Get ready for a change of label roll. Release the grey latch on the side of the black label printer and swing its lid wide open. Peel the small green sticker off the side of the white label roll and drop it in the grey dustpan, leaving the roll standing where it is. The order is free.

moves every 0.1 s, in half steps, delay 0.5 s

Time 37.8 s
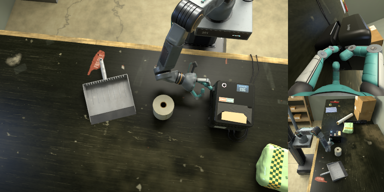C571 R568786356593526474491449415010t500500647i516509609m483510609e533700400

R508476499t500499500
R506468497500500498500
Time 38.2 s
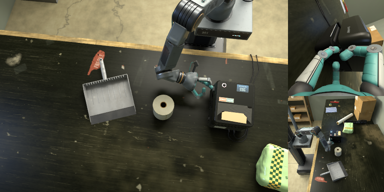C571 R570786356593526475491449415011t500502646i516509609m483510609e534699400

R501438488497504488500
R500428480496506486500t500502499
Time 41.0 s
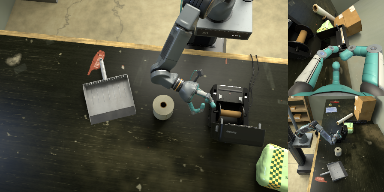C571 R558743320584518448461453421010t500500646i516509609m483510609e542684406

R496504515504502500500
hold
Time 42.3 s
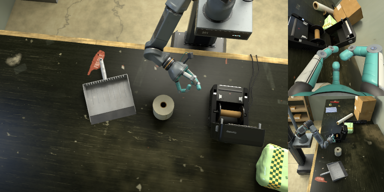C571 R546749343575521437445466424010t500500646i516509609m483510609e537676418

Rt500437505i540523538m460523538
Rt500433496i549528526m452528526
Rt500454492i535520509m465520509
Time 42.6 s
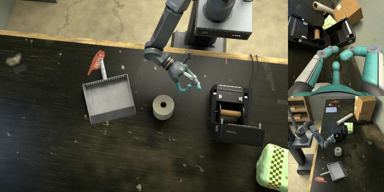C571 R546748343575521437445466424010t500500646i516509609m483510609e537676418

Rt500477493i520512499m480511499
hold
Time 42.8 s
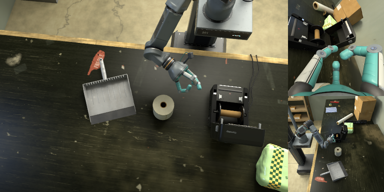C571 R546748343575521437445466424016t500494649i518510615m482511615e537676418

hold
R493502505504506498500t500505499i496497499m505497499
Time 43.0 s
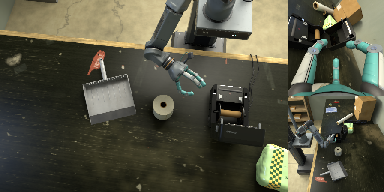C571 R546748343575521437445466424080t500452655i542524645m458524645e537676418

R485506512507512495500t500513500i490494500m510494500
R474512521515520490500m510495500
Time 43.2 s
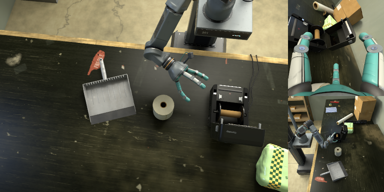C571 R546748343575521437445466424136t500422649i565538648m435538648e537676418

R469516528521526488500t500510499i491495499m510495499
R463520530525530487500t500506499i491495499m510495499
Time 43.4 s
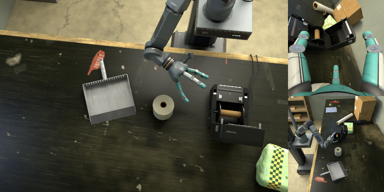C571 R546748343575521437445466424142t500419647i570541647m430540647e537676418

R459522533527534487500t500505500i491495500m509494500
R457522533526534485500t500505500i490494500m511493500
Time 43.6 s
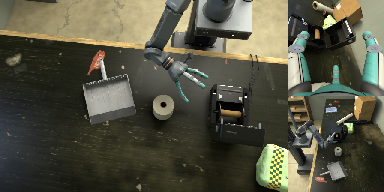C571 R545749343574521436443468424140t500422647i568539647m433539647e537676419

R457522533526534485500t500506500i489494500m511493500
R457522533526534485500t500507500i490494500m511494500
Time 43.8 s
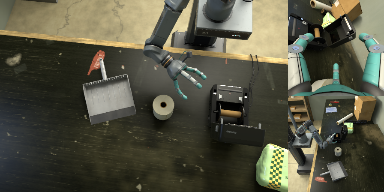C571 R543750345570522432438473427124t500431647i561535647m439535647e536676420

R457522533526534485500t500508500i490494500m511494497
R455524531526536485500t500509500i490494495m511494493
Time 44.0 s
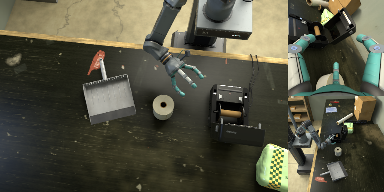C571 R539752347565524427430481431112t500435646i556532647m446532646e535674423

R455526529526536485500t500509500i490494492m510494490
R455532525526534483500t500509500i488493487m511494489
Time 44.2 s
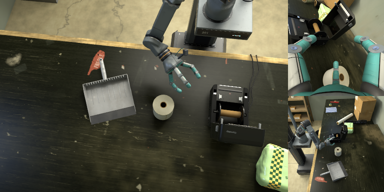C571 R535754350558527423422490438102t500438647i550529647m451528647e535673426

R454534523524534483500t500512495i489494490m510494492
R452538522524534483500t500512491i491495494m503498496
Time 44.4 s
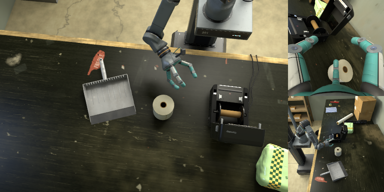C571 R532756353551530420416498446089t500442647i544525647m458524646e534672428

R450538520524536481500t500512489i497498498m502499499
R450540520522536481500t500512490i497498499m502499499
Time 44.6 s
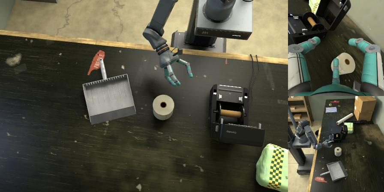C571 R527759356544534417411506455074t500448647i537521644m466520642e534670431

R452540518522536481500t500509494m503498500
R454538517522534483500t500505500i496498499m503498499
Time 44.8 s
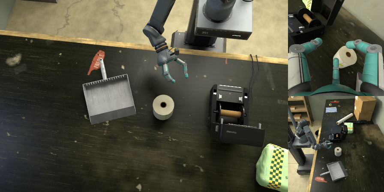C571 R523761358538538416407514465060t500453646i530517637m472516635e534670432

R459536511520532486500t500503501i488493493m511493494
R470538499517526488500t500497501i499500500m501500500
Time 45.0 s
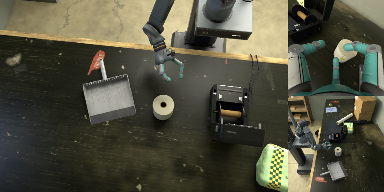C571 R519765360531542415405522476048t500462640i525514633m475514633e533670433

R482540486513520490500t500500498i503502501m498501501
R495542472509516493500t500501498m495503503
